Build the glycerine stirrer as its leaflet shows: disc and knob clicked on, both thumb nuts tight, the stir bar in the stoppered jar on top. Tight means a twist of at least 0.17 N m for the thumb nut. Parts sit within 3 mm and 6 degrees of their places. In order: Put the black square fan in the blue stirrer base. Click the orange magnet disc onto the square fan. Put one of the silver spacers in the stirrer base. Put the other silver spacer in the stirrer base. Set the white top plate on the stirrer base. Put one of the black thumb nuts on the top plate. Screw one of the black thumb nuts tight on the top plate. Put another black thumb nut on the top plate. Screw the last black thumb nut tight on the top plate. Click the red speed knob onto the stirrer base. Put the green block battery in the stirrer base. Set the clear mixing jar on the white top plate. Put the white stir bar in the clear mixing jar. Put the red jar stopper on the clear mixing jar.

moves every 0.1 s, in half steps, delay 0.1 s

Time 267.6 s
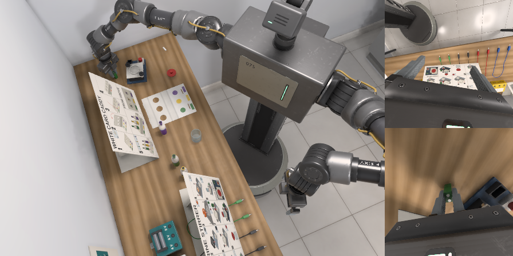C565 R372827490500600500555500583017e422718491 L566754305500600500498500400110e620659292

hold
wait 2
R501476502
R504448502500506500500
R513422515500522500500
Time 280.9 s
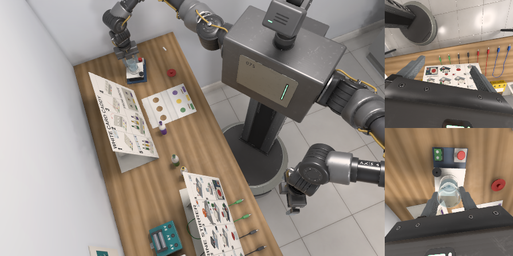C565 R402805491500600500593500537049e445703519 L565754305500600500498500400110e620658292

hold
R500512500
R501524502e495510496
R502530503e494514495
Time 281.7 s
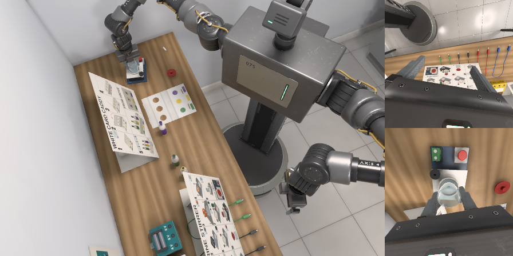C565 R402811491500600500593500537049e443705518 L566754305500600500498500400110e620658292

hold
R500502500500500500515
hold
hold
hold
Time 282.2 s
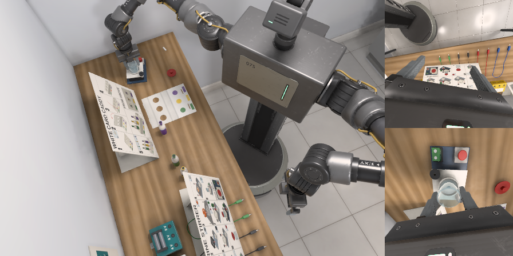C565 R402811491500600500593500537058e443705518 L566754305500600500498500400110e620658292

hold
hold
R502494499
R502476499
R503456505
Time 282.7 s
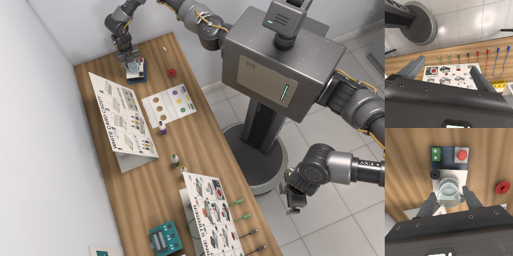C565 R402811491500600500593500537064e443705518 L566754305500600500498500400110e620658292

R518444522500496500500
R536446543500492500500
R555468564500488500500e567474546
R566492576500486500500e575480547
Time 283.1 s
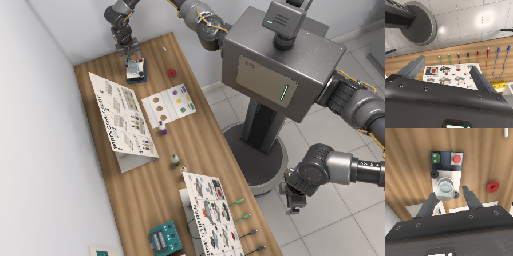C565 R406801495500600500592500539064e450701523 L565754305500600500498500400110e620658292

R570508581500486500500e579484545
R568516582500488500500e573488537
R566522583500488500500e573490534
R568526582500486500500e567498528
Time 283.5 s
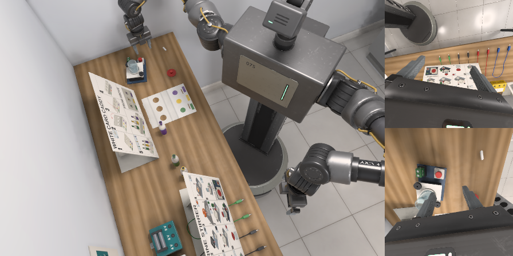C565 R421802513500600500587500549064e469697534 L566754305500600500498500400110e620659292

R566532578500486500500
R563542575500488500500
R556556568500488500500
R548562557500490500500
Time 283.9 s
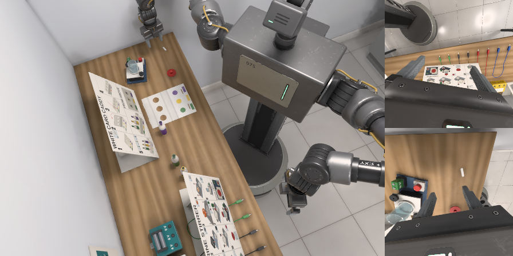C565 R434809529500600500582500557064e480699538 L566754305500600500498500400110e620658292

R531558537500492500500
R517548520e508536504
R505528507e504526502
hold
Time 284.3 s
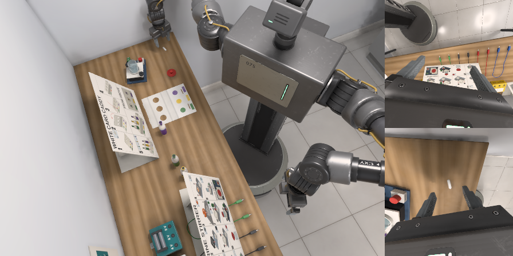C565 R440821535500600500580500561064e482705539 L566754305500600500498500400110e620659292

hold
hold
hold
R500524500500502500466
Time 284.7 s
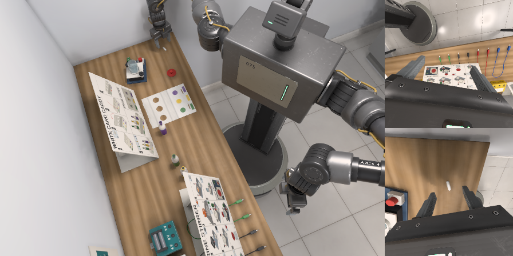C565 R440821536500600500580500561064e482706539 L566754305500600500498500400110e620659292

R499548498
R497558500
R497548500502500499500
R500528500
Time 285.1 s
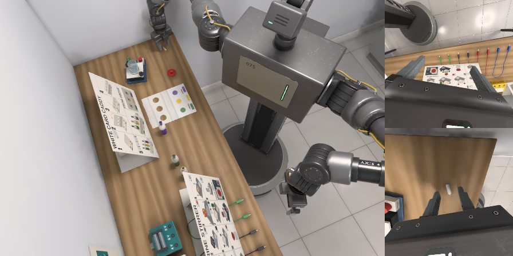C565 R440829535500600500580500560036e480712538 L566754305500600500498500400110e620659292

R502510499
hold
hold
hold
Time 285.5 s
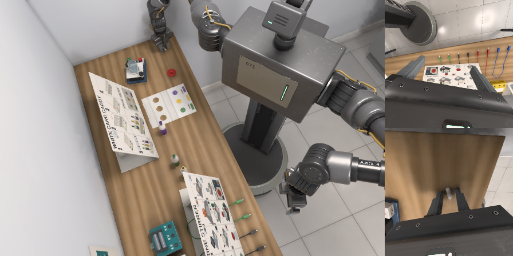C565 R440832535500600501580499560030e479714538 L566754305500600500498500400110e620659292

R498500501500500500470
hold
hold
hold
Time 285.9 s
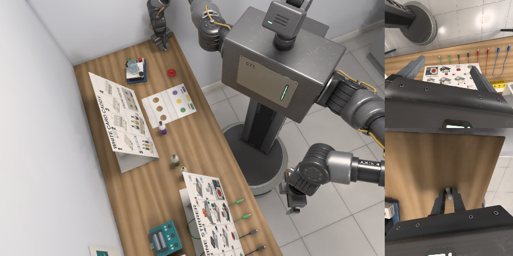C565 R440832536500600501580499560008e479714538 L565754305500600500498500400110e620659292

hold
hold
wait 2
R502478496500502500500
R505456487
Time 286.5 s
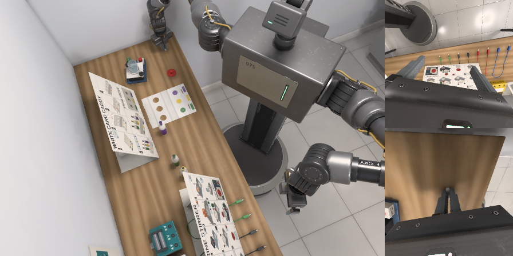C565 R440832535500600501580499560007e479714538 L566754305500600500498500400110e620659292

R513448456500508500500
R518452426498512501500
R516460405498516501500e508486501
R509464398499518498500e490492497 Le497498500
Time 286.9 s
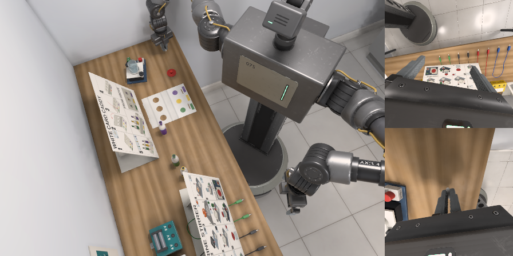C565 R442822525500600501584500555007e481707539 L566754305500600500498500400110e620659292

R494464399499522498500e469496490
R478462403499522498500e450492484 Le500498500
R459458411499524498500e438492478 Le501498502
R446456421499524498500e431492473
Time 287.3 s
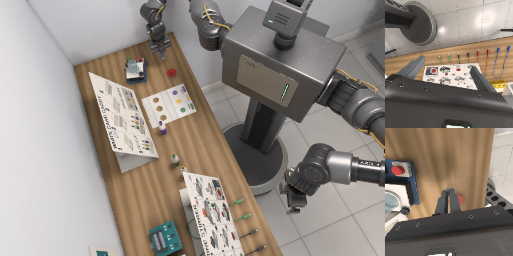C565 R439813503500600500592500539007e473705536 L566754305500600500498500400110e620658292

R432452433500524500500e428490468
R420454446500524500500e432494467
R410456463500522500500e437494466
R405458477500520500500e445502468
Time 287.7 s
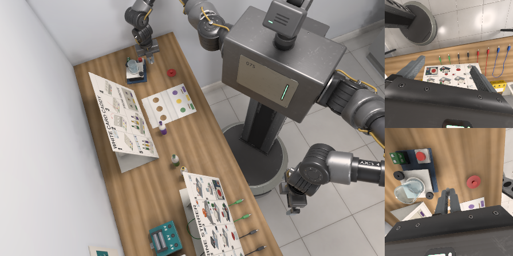C565 R423804492500600500597500524007e459704530 L566754305500600500498500400110e620658292

R403464491500518500500
R406476498500516500500
R428496502501512502500
R455516502501506502500
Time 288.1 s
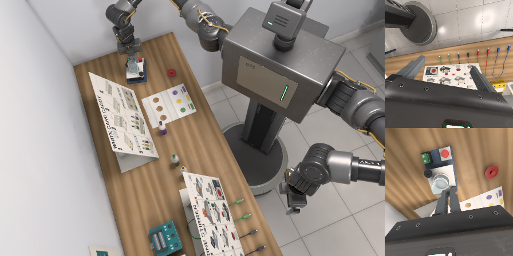C565 R405799491501600500599499513007e449704523 L566754305500600500498500400110e621658293

R480518502
hold
R501500502
hold
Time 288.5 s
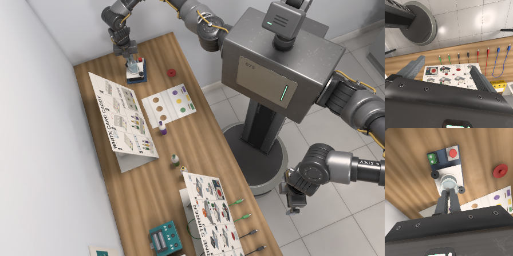C565 R402801491500600500599500512007e447705522 L565754305500600500498500400110e621658293

hold
R500522500500502500500
R500542500
R499550498
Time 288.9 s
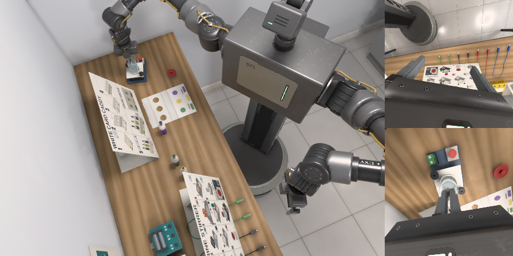C565 R403805491500600500599500511007e446706521 L566754305500600500498500400110e621658293

R500542500
R502526499
hold
hold
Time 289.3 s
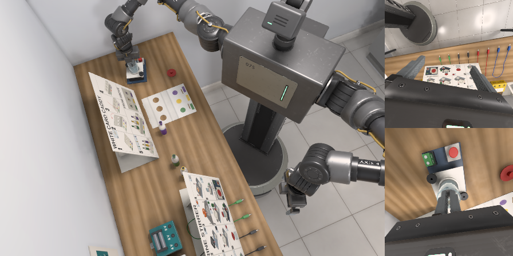C565 R402811491500600500599500511007e444707519 L565754305500600500498500400110e621658293

R501498502
hold
R500500500500500500510
R500500500500500500505
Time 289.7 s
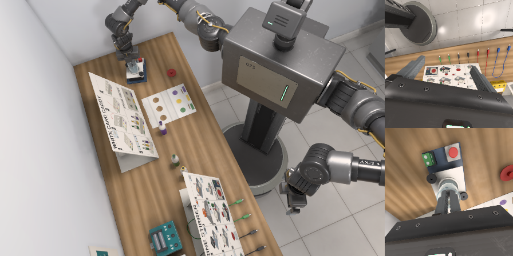C565 R402811491500600500599500511007e444707519 L566754305500600500498500400110e621658293

hold
hold
R500486500
R500464500
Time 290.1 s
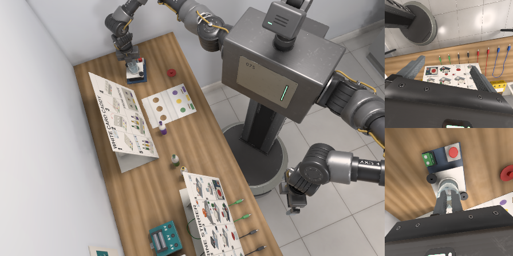C565 R402810491500600500599500511012e445707519 L566754305500600500498500400110e620658293

R513448501
R537444501e538486529
R566460502e551488537
R590490502e558494540
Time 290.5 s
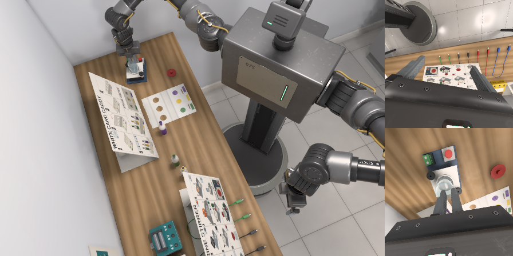C565 R407801491500600500599500511012e449704523 L565754305500600500498500400110e620658293

R604514505e557498535
R606524503e555496532
R606530503e551500527
R604536505e554508528
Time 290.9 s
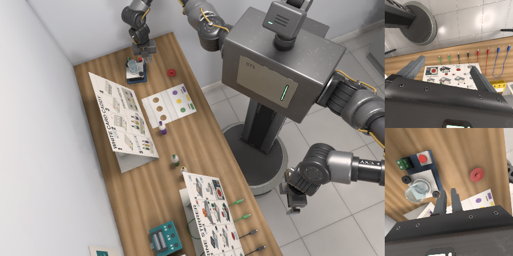C565 R430805492500600500599500511012e463703532 L566754305500600500498500400110e620658293

R601542504e548518522
R593546503e544522520
R576548503e533526516
R547546501e517530507 Le499500498
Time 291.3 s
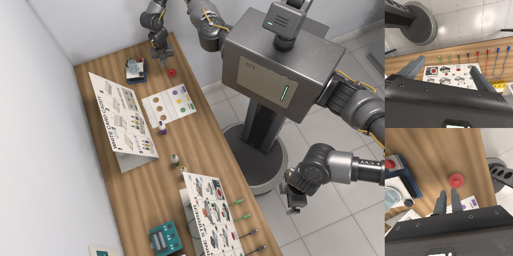C565 R449814492500600500599500511012e472707536 L566754305500600500498500400110e620658293

R520538500e505524504
R506520501e500512500
Re500502500
hold
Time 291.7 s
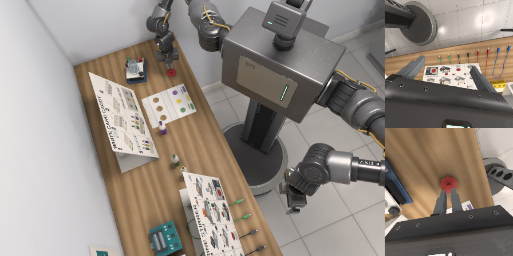C565 R451819493500600500599500511012e473711536 L565754305500600500498500400110e620658293

hold
hold
hold
R499522498502500499520
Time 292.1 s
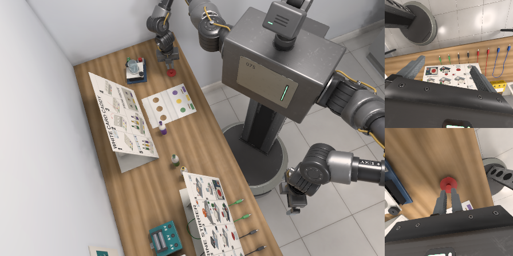C565 R451819493500600500599500511012e473711536 L566754305500600500498500400110e620658293

R499546498
R499556498e492544496
R500550500e502542499
R500530500
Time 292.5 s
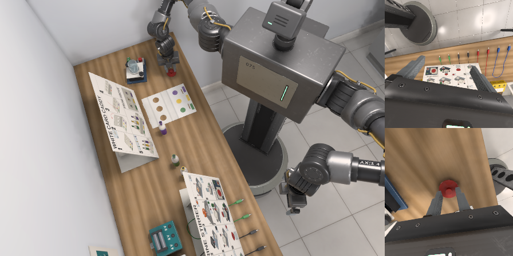C565 R451827492500600501599500511032e471716535 L565754305500600500498500400110e621658293

hold
hold
hold
hold
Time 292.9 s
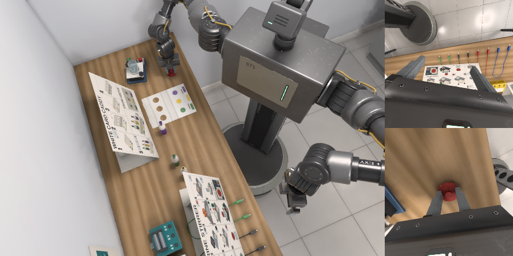C565 R451830492500600501599500511032e471719535 L566754305500600500498500400110e620658293

R500500500500500500468
hold
hold
hold
hold
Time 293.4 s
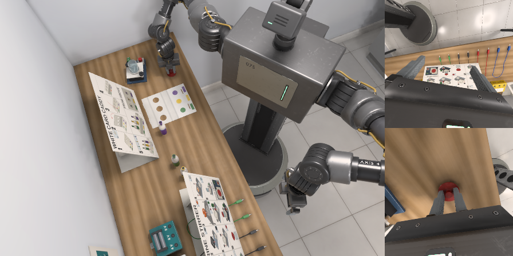C565 R451830492500600501599500511015e471719535 L566754305500600500498500400110e620658293

hold
hold
hold
R497476500
R488452496500498500500
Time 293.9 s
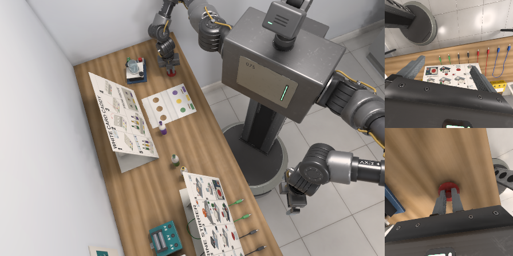C565 R451830492500600501599500511014e471719535 L566754305500600500498500400110e620658293

R466432490500496500500
R438428482500496500500
R422426480500496500500e458464483
R416428479500494500500e463474479
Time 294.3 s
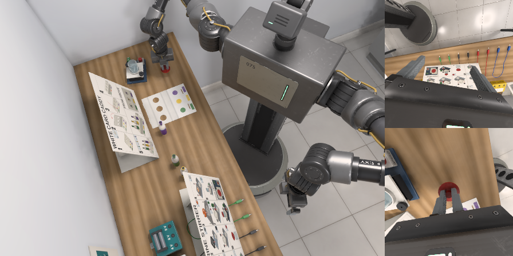C565 R443816490500600500599500513014e467710533 L566754305500600500498500400110e620658293

R414428480500494500500
R412430484498494501500
R408440492
R402450501497498500500e459474473
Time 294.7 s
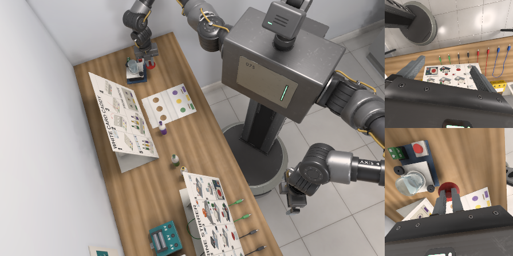C565 R423800486500600499598500517014e458704529 L566754305500600500498500400110e620658293

R397462514500504500500
R403478522503508500500
R429504521503510500500e463486472
R459526515
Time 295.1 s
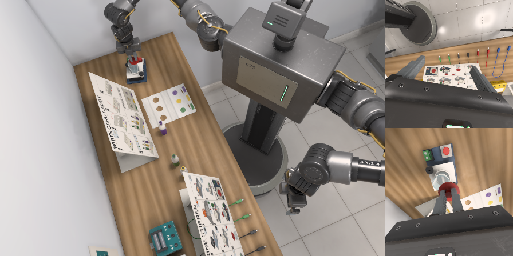C565 R404796490501600499599500513014e449701522 L565754305500600500498500400110e621659293

R486524508
hold
hold
hold
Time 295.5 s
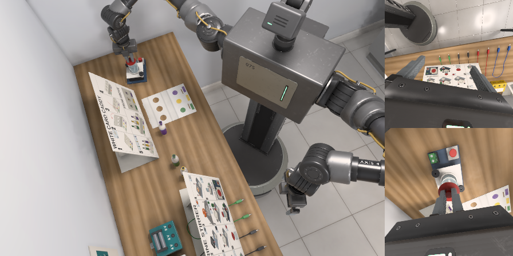C565 R402799491500600500599500512014e447701521 L566754305500600500498500400110e621659293

hold
R501512502501502502500
R500524503
R501528502500502500500
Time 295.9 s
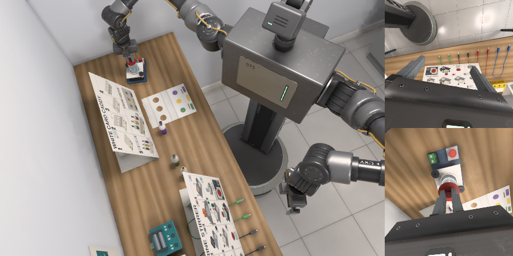C565 R403800491500600500599500512014e447701521 L566754305500600500498500400110e621659293

R500522500
R500514500
hold
hold
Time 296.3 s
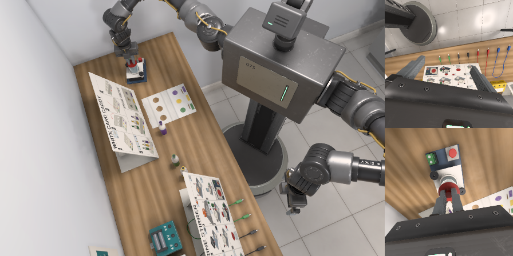C565 R402804491500600500599500511014e445702520 L566754305500600500498500400110e621659293

hold
R498506501500500500540
R500506500500500500540
R500506500500500500540
R500506500500500500540
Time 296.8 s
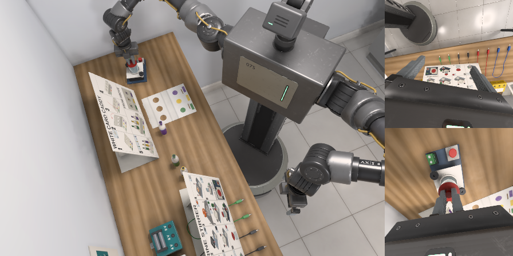C565 R403804491500600500599500511021e445702520 L566754305500600500498500400110e621659293

R501504502500500500540
R500502503500500500528
hold
hold
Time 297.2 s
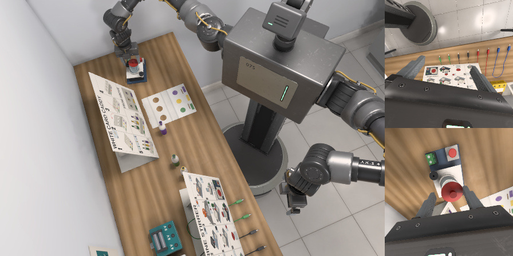C565 R403804491500600500599500511071e445702520 L566754305500600500498500400110e621659293

R500496500
R502480499
R505460497
R519442492
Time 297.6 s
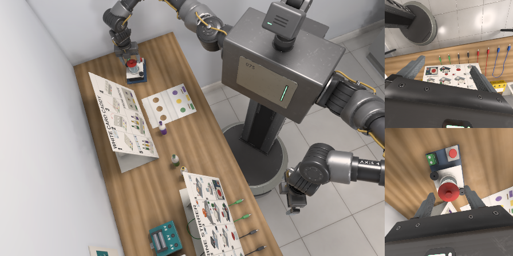C565 R402802491500600500599500511070e447701521 L565754305500600500498500400110e621659293

R534432486
R548430481e532454517
R554438479e525446507
R549458480e522458507
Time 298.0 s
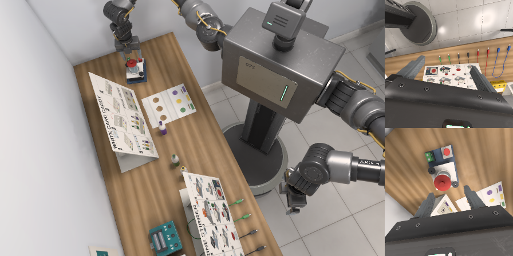C565 R408790489499600500599501511070e452696524 L565754305500600500498500400110e621659293

R538480481
R522494489
hold
hold
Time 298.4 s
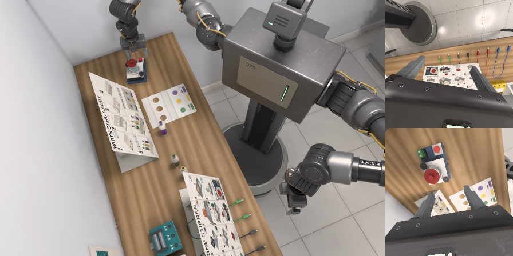C565 R416784485499600500599501511070e455690525 L566754305500600500498500400110e621659293

hold
hold
hold
hold
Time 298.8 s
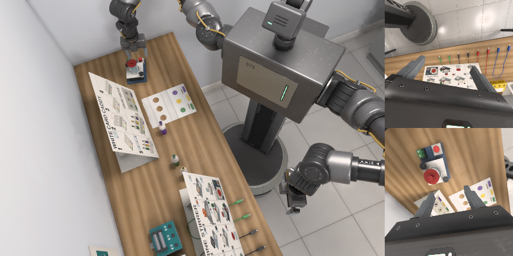C565 R416784485500600500599500511070e455690525 L566754305500600500498500400110e621659293

hold
hold
hold
hold
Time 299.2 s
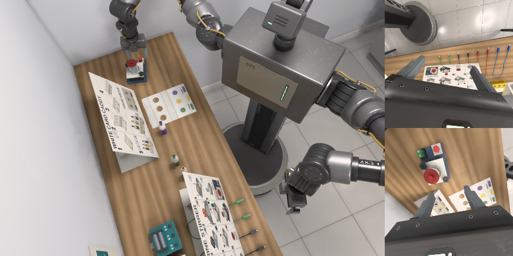C565 R416784485500600500599500511070e455690525 L566754305500600500498500400110e621659293

hold
hold
hold
hold
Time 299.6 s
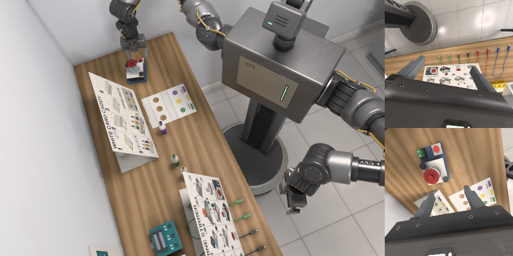C565 R416784485500600500599500511070e455690525 L566754305500600500498500400110e621659293

done
